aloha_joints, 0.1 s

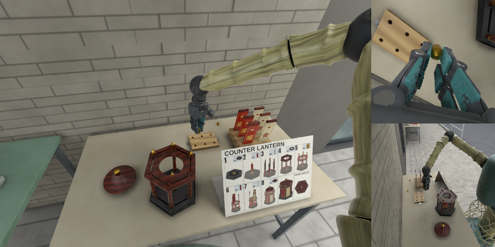R joints 122 26 45 102 -64 -58 28, 746 -95 212, 1 0 -100, -49 87 0, 17. Torso joints 682. Base. Head -3 40. Camera 135 -5 760, 76 -4 -65, -5 -100 0
[2.134, 0.453, 0.780, 1.785, -1.118, -1.006, 0.481, 0.15, 0.682, 0.000, 0.000, 0.000, -0.052, 0.703]

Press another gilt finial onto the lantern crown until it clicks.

[2.194, 0.476, 0.801, 1.891, -1.115, -1.023, 0.491, 0.00, 0.681, 0.000, 0.000, 0.000, -0.052, 0.704]
